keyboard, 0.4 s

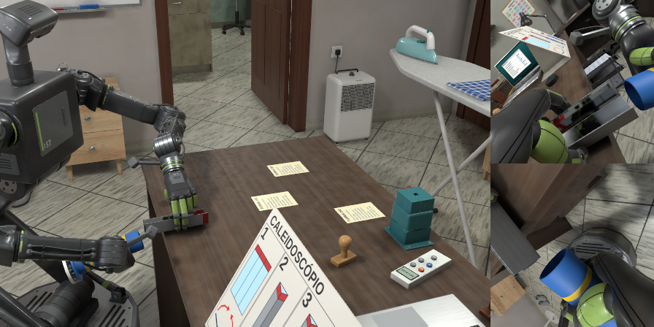R -344 806 1183, -42 3 91, 27 96 9, 14, tips 16 32 122, 21 61 123, 4 61 122, -12 59 119, -27 72 109. L -181 773 1219, 10 96 -24, -34 26 90, 40, tips 15 -16 124, 24 -70 125, 6 -71 125, -10 -40 63, -21 -39 57. Base. Camera 796, 0 44 90, 100 0 0

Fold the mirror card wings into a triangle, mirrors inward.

R> x14 index 0 1 0 L> a2 f1 w4 k2 l1 x20 thumb 0 -3 0 index 0 3 0 middle 0 4 -1 ring 0 -1 -2 little 0 -1 -1
